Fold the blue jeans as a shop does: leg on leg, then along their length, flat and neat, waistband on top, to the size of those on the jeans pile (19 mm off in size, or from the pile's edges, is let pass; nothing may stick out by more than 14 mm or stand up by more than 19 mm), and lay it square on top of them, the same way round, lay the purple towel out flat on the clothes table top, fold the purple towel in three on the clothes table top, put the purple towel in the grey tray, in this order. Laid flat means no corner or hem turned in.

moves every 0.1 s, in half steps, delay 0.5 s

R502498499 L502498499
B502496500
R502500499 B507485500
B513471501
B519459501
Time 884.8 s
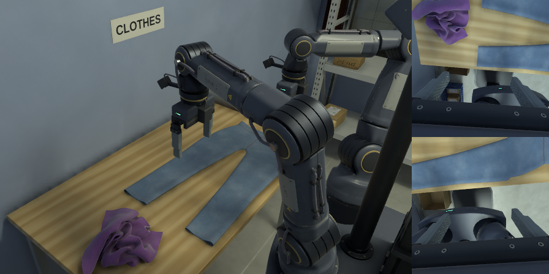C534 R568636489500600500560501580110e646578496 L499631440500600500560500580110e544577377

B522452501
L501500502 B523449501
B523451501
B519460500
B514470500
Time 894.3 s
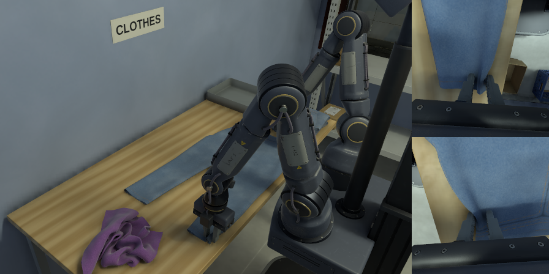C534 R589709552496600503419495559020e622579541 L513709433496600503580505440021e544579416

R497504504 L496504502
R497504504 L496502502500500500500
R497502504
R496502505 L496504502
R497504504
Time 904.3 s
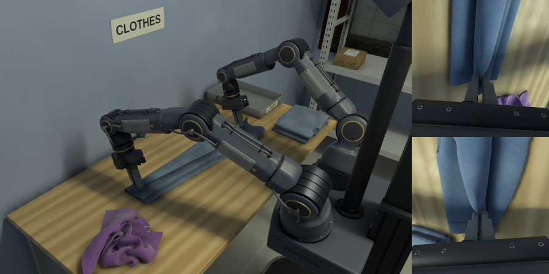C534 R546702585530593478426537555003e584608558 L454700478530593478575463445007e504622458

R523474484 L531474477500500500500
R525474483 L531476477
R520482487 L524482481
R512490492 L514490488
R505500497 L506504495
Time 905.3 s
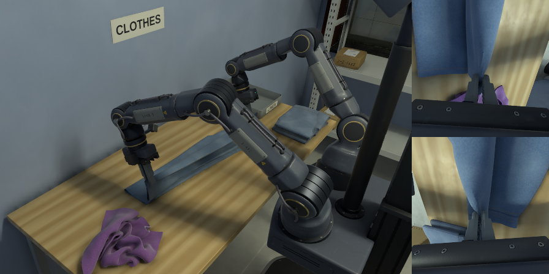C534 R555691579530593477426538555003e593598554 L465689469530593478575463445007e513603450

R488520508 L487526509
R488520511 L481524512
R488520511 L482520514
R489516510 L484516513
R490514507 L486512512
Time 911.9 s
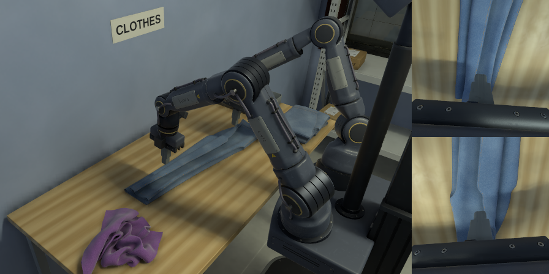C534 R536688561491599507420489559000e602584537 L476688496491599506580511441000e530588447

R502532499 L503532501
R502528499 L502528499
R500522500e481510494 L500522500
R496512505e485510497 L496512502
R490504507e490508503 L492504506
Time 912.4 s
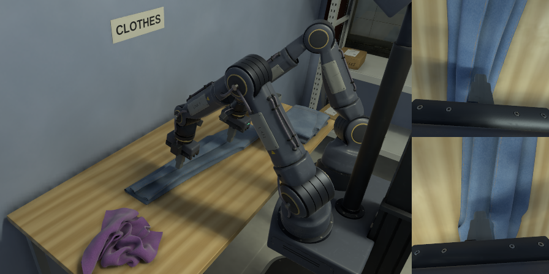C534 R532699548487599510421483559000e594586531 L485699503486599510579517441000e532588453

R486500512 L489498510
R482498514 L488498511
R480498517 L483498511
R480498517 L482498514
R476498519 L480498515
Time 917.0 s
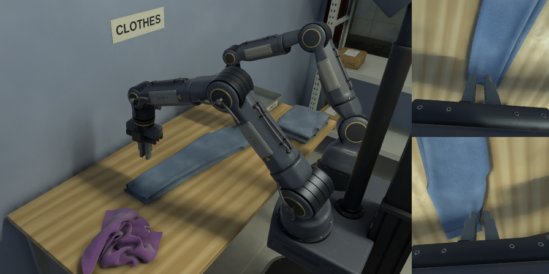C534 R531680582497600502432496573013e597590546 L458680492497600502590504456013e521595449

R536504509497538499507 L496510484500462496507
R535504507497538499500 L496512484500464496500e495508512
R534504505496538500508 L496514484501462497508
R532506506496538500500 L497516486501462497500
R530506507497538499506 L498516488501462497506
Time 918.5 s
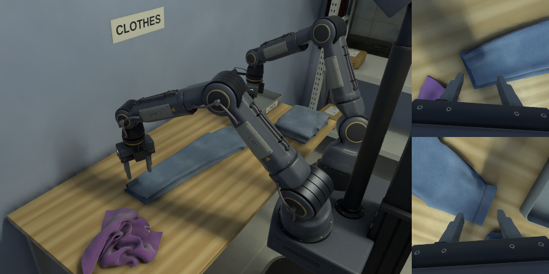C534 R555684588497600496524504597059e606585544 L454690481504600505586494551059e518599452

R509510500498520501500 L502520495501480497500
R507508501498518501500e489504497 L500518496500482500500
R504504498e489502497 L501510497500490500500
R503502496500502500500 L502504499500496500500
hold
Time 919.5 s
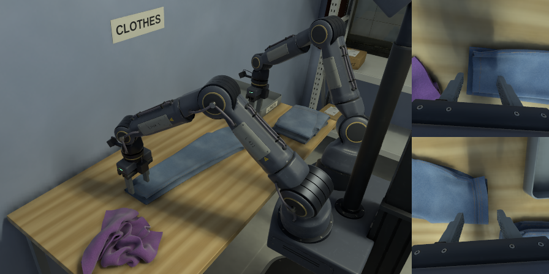C534 R560689588495600494559508580059e605585544 L453701479505600507560492580059e515602454

L500516500
L502516499502500499500
hold
R502498499 L502502499500500500500
hold
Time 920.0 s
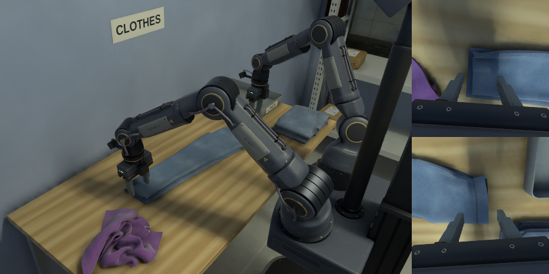C534 R560690588495600494559508580059e605585544 L453703479505600507560492580059e514604455

hold
hold
L500500500
L500502500
L502504499
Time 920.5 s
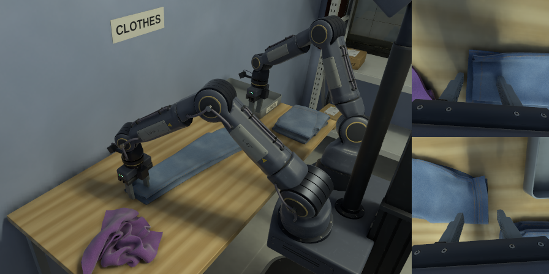C534 R560690588495600494559508580059e605585544 L453707479505600507560491580059e513605455

L502504499
L502504499
L502504499
L503504501
L503504501
L502504499
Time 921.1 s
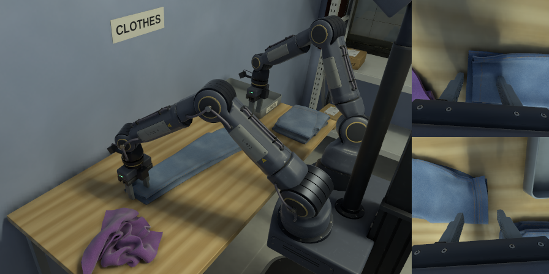C534 R560689588495600494559508580059e605585544 L453708479505600507560491580059e513606455

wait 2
L502504499498500501500
L502504499496500502500
L502504499496500502500
hold
L504502500500500500497
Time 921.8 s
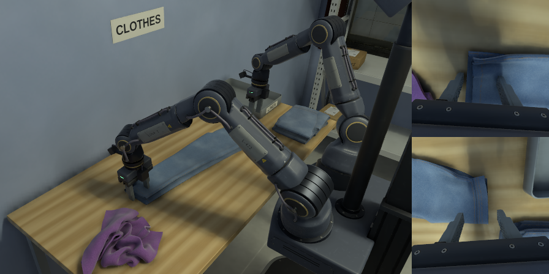C534 R560690588495600494559508580059e605585544 L453709479505600507560491580059e512606455

hold
L502504499
hold
hold
L502504499498500501497
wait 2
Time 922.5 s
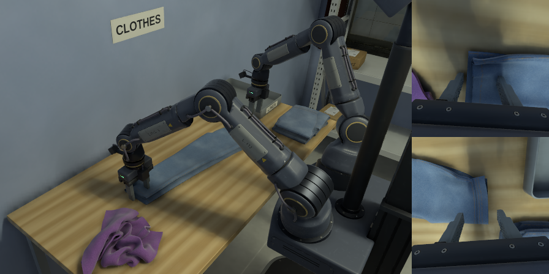C534 R560690588495600494559508580059e605585544 L453709479504600505559493580059e513606456

L504504498498500501497
L504504500
L504504500500500500497
L505502502
L505504502500500500497
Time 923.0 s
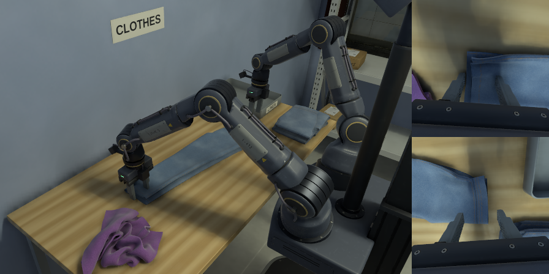C534 R560690588495600494559508580059e605585544 L453709480504600505559493580053e513606456

L506504504
L506502504500500500497
L507504505
L507504505500500500497
L507502505502500499500
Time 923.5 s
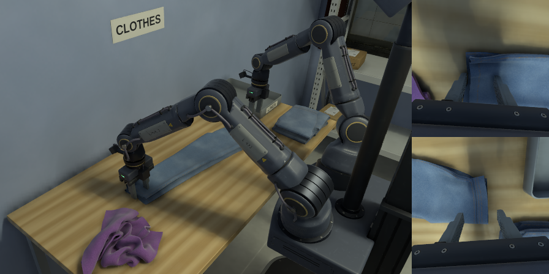C534 R560690588495600494559508580059e605585544 L454709480504600506559493580047e513606456

L506502504501500497497
L506504504501502497500
L506504504502502499497
L507502505504500498500
L507502505503500496497
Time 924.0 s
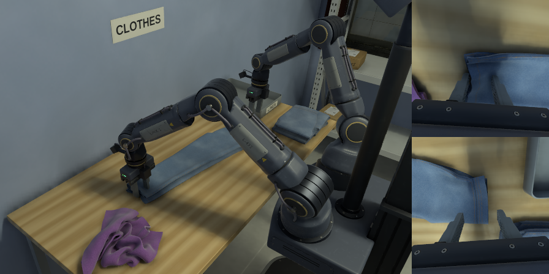C534 R560689588495600494559508580059e605585544 L455709481505600506559492580039e513606457

L507502505
L506504504502500499497
hold
L503502501500500500497
hold
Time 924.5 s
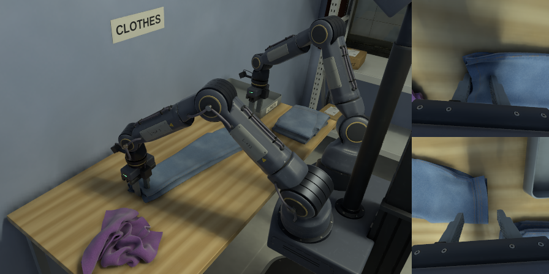C534 R560689588495600494559508580059e605585544 L456709483506599508559490580033e513606456

L502504499500500500497
hold
L502504499500500500497
hold
L504502498500500500497
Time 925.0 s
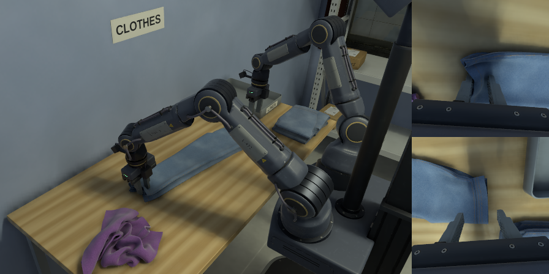C534 R560689588495600494559508580059e605585544 L456709483507599510559488580025e513606456

hold
L501504497500500500497
hold
L501504497498500501497
hold
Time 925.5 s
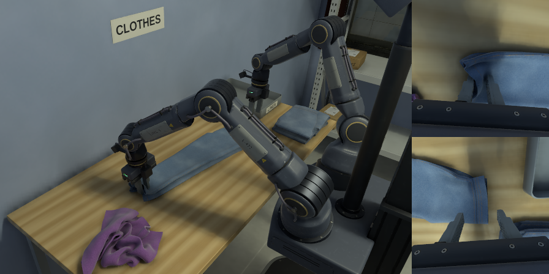C534 R560690588495600494559508580059e605585544 L456709484507599510559488580021e513606456

hold
hold
hold
L503502496
hold
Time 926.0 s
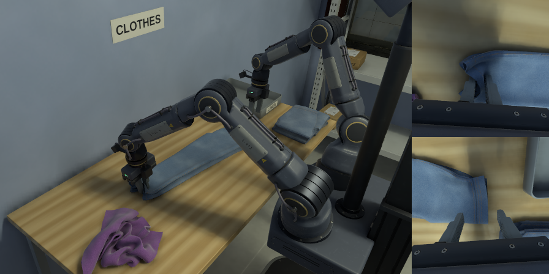C534 R560689588495600494559508580059e605585544 L456708484507599510559487580016e513606456

L501502497499500498497
hold
hold
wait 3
L501504497499500503497
hold
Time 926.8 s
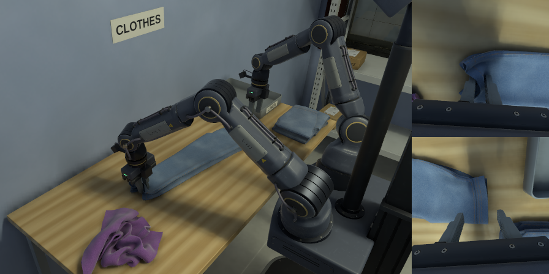C534 R560690588495600494559508580059e605585544 L456708484508599510559487580015e513606456

hold
hold
L501500497499500498500
L501494497
L502488499500500500497
L503480501
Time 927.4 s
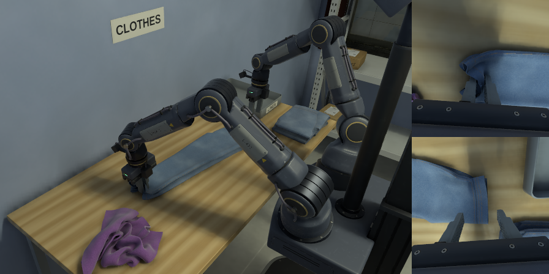C534 R560689588495600494559508580059e605585544 L456708484507599510559488580013e513606456

L506472504502500499500
L508468507504500498500
L509466509504500498500
L511466512504500498497
L514466515
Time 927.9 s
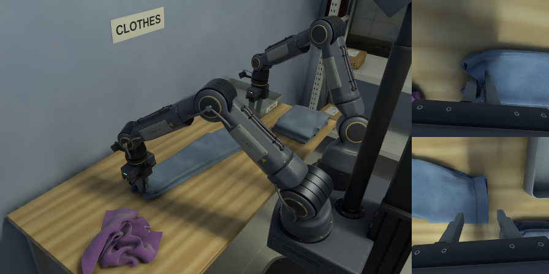C534 R560690588495600494559508580059e605585544 L456707484508599510559487580012e513605455

L515468517501500497500
L519468519500500500500
L521470523496500502500
L523472527490500507500
L524474528486500512500
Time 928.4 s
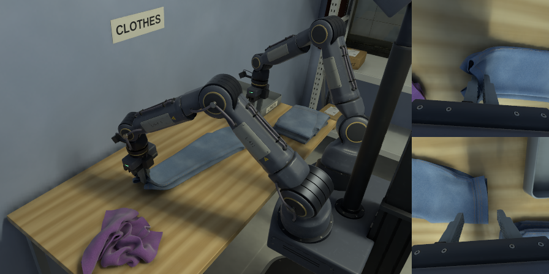C534 R560689588495600494559508580059e605585544 L458699486509599512559484579008e516602454

L527476531482500514500
L529478530482500514500
L531482534482500514500
L530486532482500514500
L531490534482500514500
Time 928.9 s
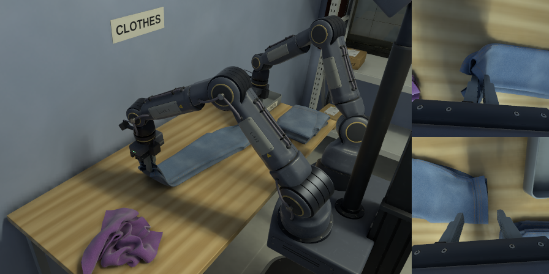C534 R560689588495600494559508580059e605585544 L463691492506599508559490580008e521597456

L532492535482500514500
L531496534482500514500
L532500535480500515500
L529504535480500515500
L529506535482500514500
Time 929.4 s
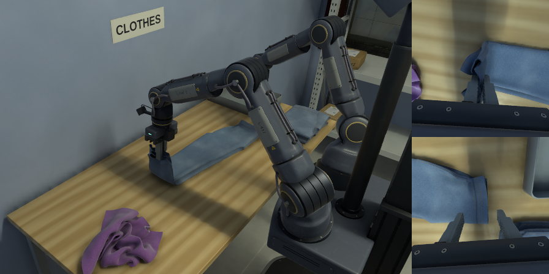C534 R560690588495600494559508580059e605585544 L470686501494599491559511580008e532594466

L527510531481500512500
L527512531482500514500e536534553
L526518529482502514500e538538552
L524518526482502514500
L522520520484500513500
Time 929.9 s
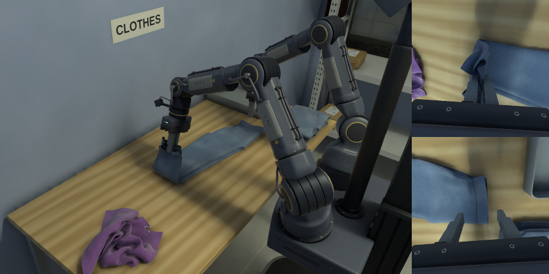C534 R560690588495600494559508580059e605585544 L478686511481595474556532576008e542597479

L519520519486500512500
L514522515486500512500
L514524513485500510500
L512524510487500509500
L511522508488500508500
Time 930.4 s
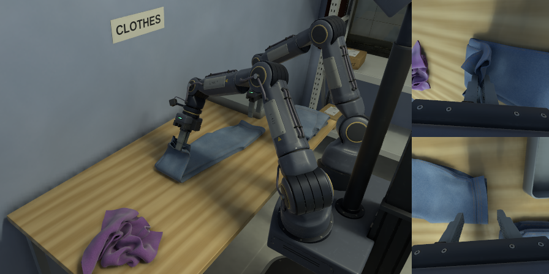C534 R560690588495600494559508580059e605585544 L485691520470586459552551569008e552605492

L505518506492500506500
L505516504496500505500
L503514501
L503512501
L503512501
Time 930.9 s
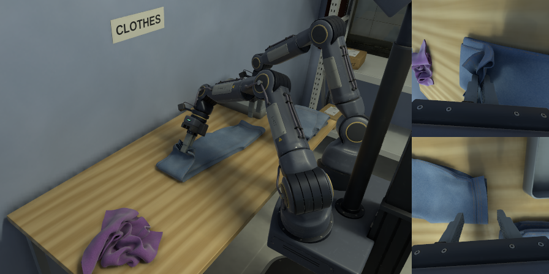C534 R560690588495600493559508580059e605585544 L488697524462577448546564562008e557616501

L502510499
hold
hold
L501498497
hold
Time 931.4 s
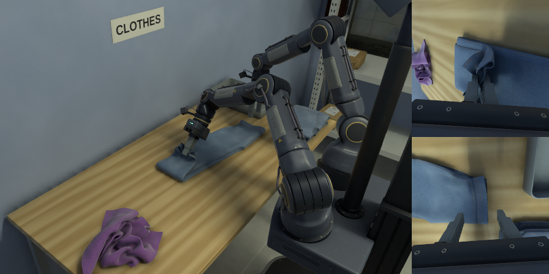C534 R560690588495600493559508580059e605585544 L489701525460574446544567560007e558621504

hold
hold
hold
L498498496
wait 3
L504500500
L508502503
L512502505
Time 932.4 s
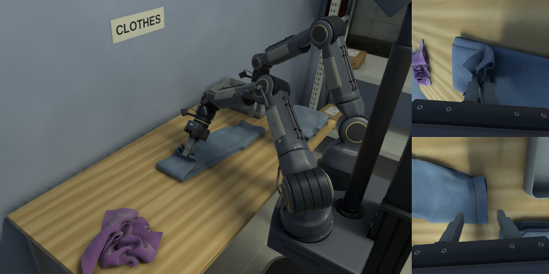C534 R560690588495600493559508580059e605585544 L489702525460574446544567560007e558622504

L512502505
L512502505
L509502504500500500506
L504500500
L500498496500500500515
L496494493
